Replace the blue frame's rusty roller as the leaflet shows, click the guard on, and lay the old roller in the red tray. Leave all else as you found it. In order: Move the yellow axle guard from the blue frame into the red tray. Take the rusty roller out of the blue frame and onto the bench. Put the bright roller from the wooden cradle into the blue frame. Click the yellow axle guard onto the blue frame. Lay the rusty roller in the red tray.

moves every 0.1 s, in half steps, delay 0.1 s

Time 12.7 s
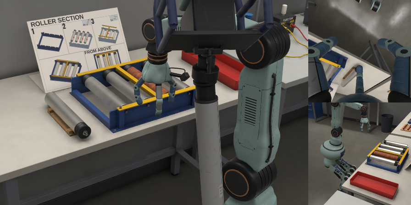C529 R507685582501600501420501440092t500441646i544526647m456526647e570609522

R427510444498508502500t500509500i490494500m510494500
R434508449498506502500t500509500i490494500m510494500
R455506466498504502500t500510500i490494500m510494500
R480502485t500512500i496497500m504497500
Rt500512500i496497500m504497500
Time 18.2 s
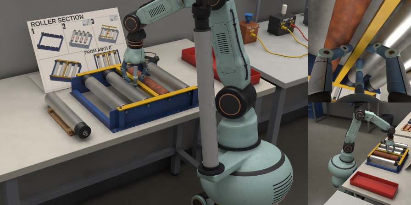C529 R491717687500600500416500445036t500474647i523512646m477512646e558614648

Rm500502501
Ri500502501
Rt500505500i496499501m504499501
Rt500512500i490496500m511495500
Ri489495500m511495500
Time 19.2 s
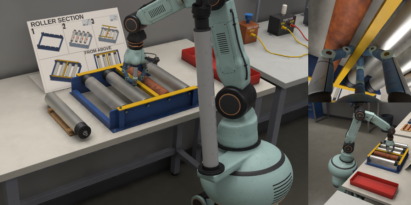C529 R491718687500600500416500445014t500479646i509508642m491508642e558614648

R498490500t500524488i490488493m510487493
R498486500i491487493m508487493
R498482500t500524487i491486492m508486492
R498476500
R500476500t500523488i492485492m508485492
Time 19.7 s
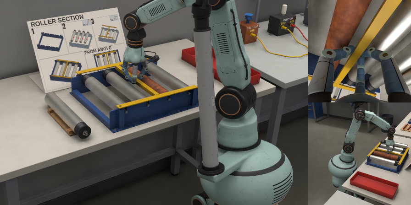C529 R491716687500600500416500445011t500480646i507508642m493508642e559614648

R500470500
R500464500i493485492m507484492
R500454500
R500454500t500523487i494485492m506484492
R500470500t500522488i486488488m514488488
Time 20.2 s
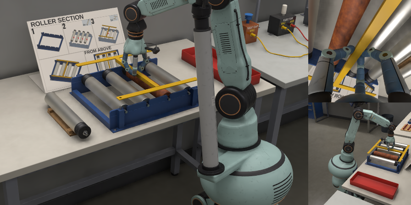C529 R491706687500600500416500445011t500479646i507507642m493507642e561613646

hold
R500496500
hold
R507498505
R539500529
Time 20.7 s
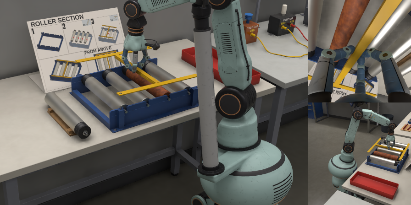C529 R491704687500600500416500445011t500480646i506508642m494508642e563612646

R573498554500500498500
R588498566
R590498566502500498500
R590498566
R589498568
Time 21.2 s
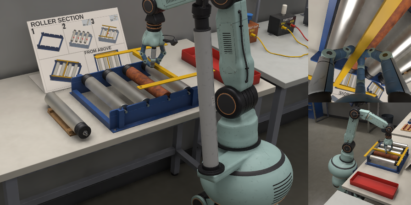C529 R511704702500600500416500445011t500480646i506508641m494508642e567611643

R589498568
R589498568504502497500
R588498566
R591500568
R591500568501500496500
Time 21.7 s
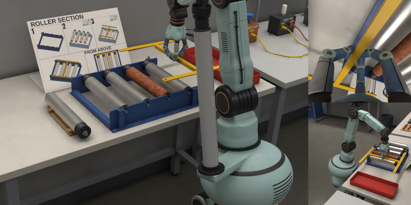C529 R535704720500600501416501446011t500480646i506508641m494508642e568611644

R589498568
R589498568
R591498570
R591498570
R591498570
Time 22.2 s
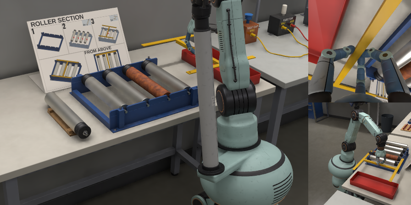C529 R557704737501600501416502446011t500480646i506508641m494508641e567614654

R591498570
R589500568
R584500565
R577502560
R563508547
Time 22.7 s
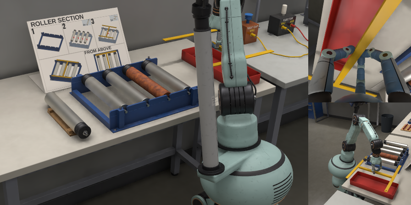C529 R581704755502600501416502446011t500480646i506508641m494508641e572619671

R548514536
R525510519
hold
R500498500
hold
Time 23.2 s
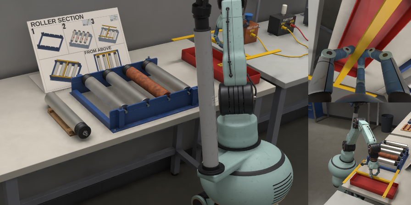C529 R592707763502600501416502446011t500480646i506508641m494508641e576624679

R500502502
R496522503
R495544505
R496554503
R498554500
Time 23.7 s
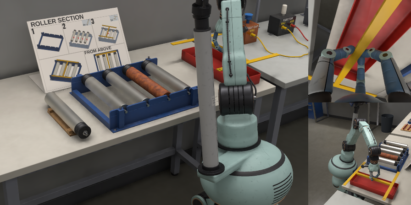C529 R591714764502600501416503446011t500480646i506508641m494508641e576625680

R498548500
R500540500
R500530500
R500520498
R500510498
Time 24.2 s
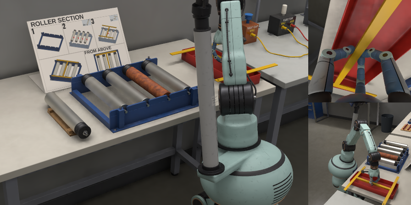C529 R591725764502600501416503446011t500480646i506508641m494508641e576627684

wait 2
R500506500t500511495i493494495m507494495
Rt500499500i499500500m501500500
Rt500498500i502501500m498501500
Rt500496500i503502500m496502500
Rt500495500i508503502m492503502
Rt500495500i512504504m487504504
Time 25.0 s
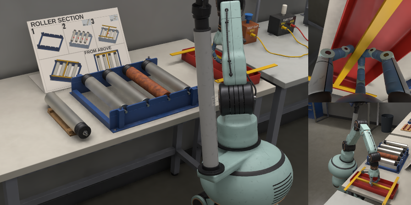C529 R591726764502600502416503446016t500477646i508509641m492509641e576628685

Rt500498500i512503504m488503504
Ri509502503
Rm495501502
hold
hold
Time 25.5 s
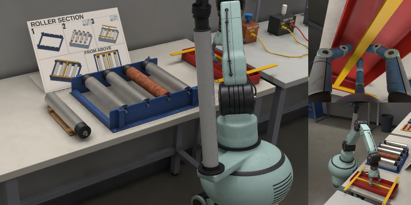C529 R591726764502600501416503446036t500473646i521513646m478513646e576628685

R500456500t500488500i512506500m488506500
R498412498t500476500i522512500m478512500
R486398488t500477500i522512500m479512500
R470408476
R448438459
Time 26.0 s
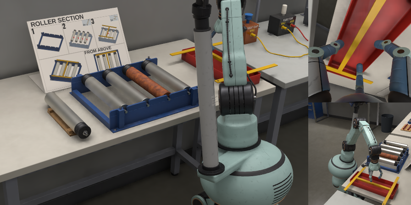C529 R589709762502600502416503446081t500451646i541524646m458524647e575624679

R429468446
R420488437498498502500
R416496435
R416500435
R418500435498500502500
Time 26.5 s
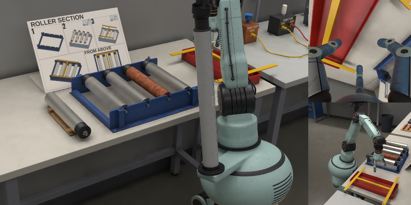C529 R569702747502600502416503445088t500448646i545526646m455526647e569616663

R418500435496500503500
R418500435
R418502435
R416502435498500502500
R416500435
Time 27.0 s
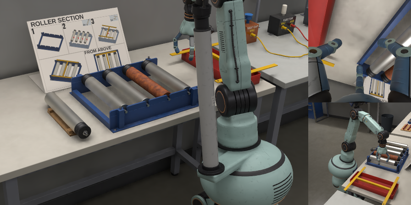C529 R546703729501600501416502445088t500448646i545526646m455526647e567612650

R416500435
R416500435
R416500435
R416500435
R416502435
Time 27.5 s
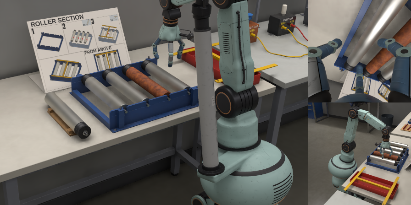C529 R523702711501600501416501445088t500448646i545526646m455526647e569611643

R418504435
R418510437
R430532448
R444556460
R468566476
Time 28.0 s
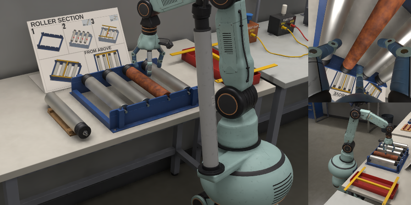C529 R503707695501600501416501445088t500448646i545526646m455526647e567611644

R487566492498500502500
R498554498
R500540500
R500522500
hold
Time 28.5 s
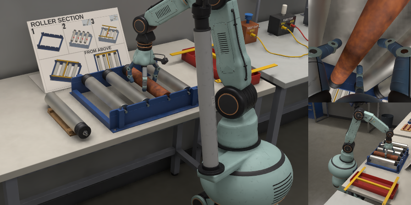C529 R500722693500600500416500445088t500448646i545526646m455526647e560613648

hold
R500500500
Rt500506500i494497500m505497500
Rt500512500i489494500m510494500
Rt500512500m510494500
Rt500512500i490494500m510494500
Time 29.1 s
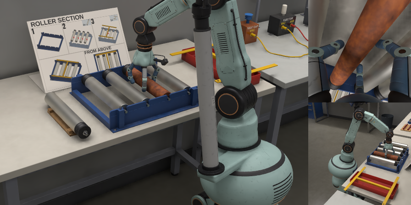C529 R500722693500600500416500445074t500456646i539522646m461523647e560614649

Rt500499500i490494500m510494500
Rt500504499i496497499m505497499
Rt500512497i490493497m511493496
Rt500521495i484489494m516489493
Rt500521495i485489494
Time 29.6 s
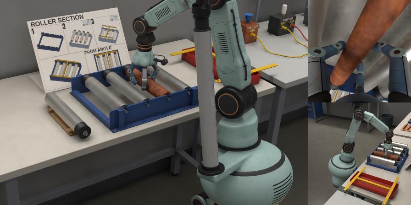C529 R500722693500600500416500445058t500458646i529519646m471519646e560614649

R500494500t500524494i486486494m513486495
R500486500i490486495m509486495
R500476500t500522494i491485495m508485495
R500470500m508484495
R500466500i486488494m514488494
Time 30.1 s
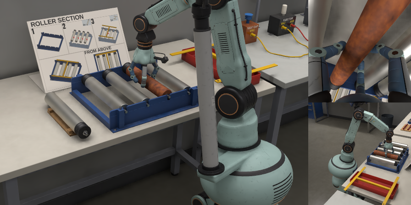C529 R500719693500600500416500445052t500459647i524518645m476518645e561613648

R500466500
R500478500
Ri491488495m511486494
Ri493487495m508486495
hold
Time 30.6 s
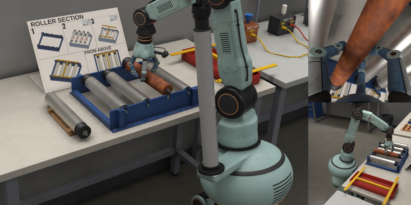C529 R500714693500600500416500445047t500459647i519518644m480519644e563612646

R502490500
R511454508i494486495m507485495
R523420521
R548430540
R569458559
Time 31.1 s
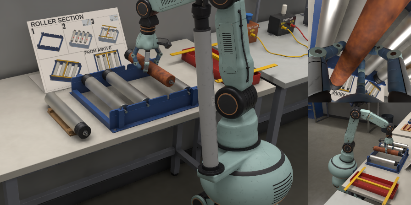C529 R504703696500600500416500445047t500459647i520518644m480518644e566611644

R581482569500502498500i495485496m506484495
R583494571
R585498573
R585498573
R585502573
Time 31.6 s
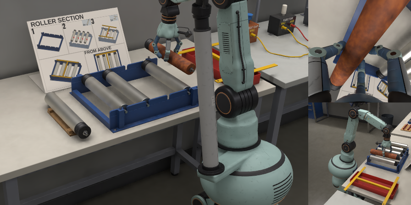C529 R526700715500600499416499446047t500459647i520518644m480518644e568611643

R581512569i496485496m505484495
R567540557
R550570541
R527590522
R509592507
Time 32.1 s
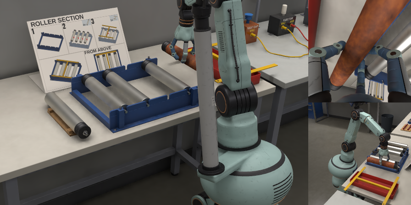C529 R543711730500600499416499446047t500458647i520517644m480517644e566613652

R500582500i497485496m504483496
R500568498
R500550498
R500534500
R500516500
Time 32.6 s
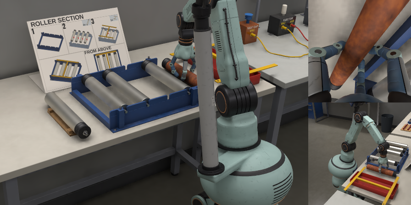C529 R544730730500600499416500446047t500458647i520517644m480517644e563617662

hold
Ri499485497m503483496
hold
R500504498t500518496i497492498m504491497
Rt500506499i500496499m501496499
R502504500t500499500i501501500m499501500
Rt500497500i503501500m497501500
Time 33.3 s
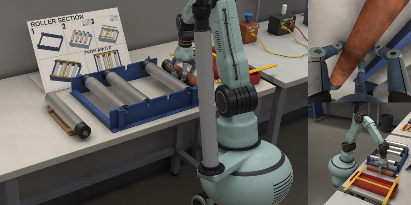C529 R544731730501600500416500446048t500457647i520517644m479517644e563617662

Rt500496500i505502501m495502501
Rt500485500i524510502m476510502
Rt500487500i525510502m476509502
Rt500495500i519507502m482506501
Rt500504499i507502500
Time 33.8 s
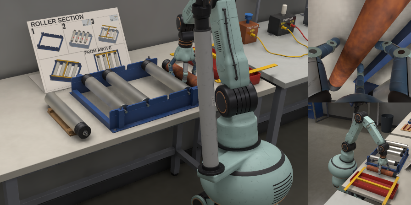C529 R544732730501600500416500446087t500443647i541526646m459526647e562617663

hold
R500492500i500499500
R500452500
R498410498
R493392493
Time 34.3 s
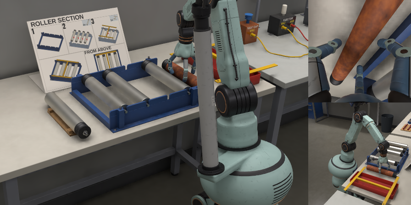C529 R544725730501600500416500446088t500448646i545526646m455526646e563616660

R484398484
R460424463
R437452442
R425476428
R420492423
